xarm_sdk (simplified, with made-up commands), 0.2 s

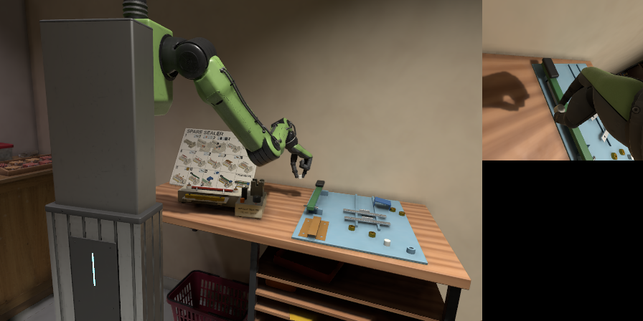R 514 -473 936, -9 -3 -100, 50 -86 -2, 6, tips 15 31 124, 16 60 125, 6 45 64, -10 42 57. Base. Camera -746 -488 1235, 96 21 -20, 22 -97 4
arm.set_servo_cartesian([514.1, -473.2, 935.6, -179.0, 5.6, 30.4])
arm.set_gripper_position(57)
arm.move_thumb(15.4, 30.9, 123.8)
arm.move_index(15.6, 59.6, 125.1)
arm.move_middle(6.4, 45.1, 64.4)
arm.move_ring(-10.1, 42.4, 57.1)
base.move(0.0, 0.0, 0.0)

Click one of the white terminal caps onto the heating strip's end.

arm.set_servo_cartesian([530.5, -431.3, 945.0, -179.8, 2.0, 36.3])
arm.set_gripper_position(0)
arm.move_thumb(15.9, 36.9, 122.3)
arm.move_index(16.0, 54.3, 123.6)
arm.move_middle(6.3, 45.1, 64.2)
arm.move_ring(-10.1, 42.0, 57.3)
